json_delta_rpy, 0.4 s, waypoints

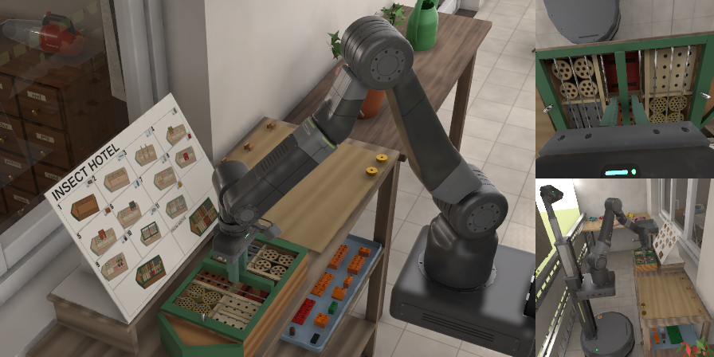R 461 265 939, 0 0 -100, 3 100 0, 23. Base. Camera -94 1282 1995, 35 -74 -58, -90 -43 0

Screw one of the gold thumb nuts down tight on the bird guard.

{"arm": {"position": {"x": 0.3, "y": -3.9, "z": 17.2}, "rotation": {"roll": -0.1, "pitch": 0.1, "yaw": 0.5}}, "base": {"forward": 0.1, "left": -0.1, "turn_left": 0.0}}
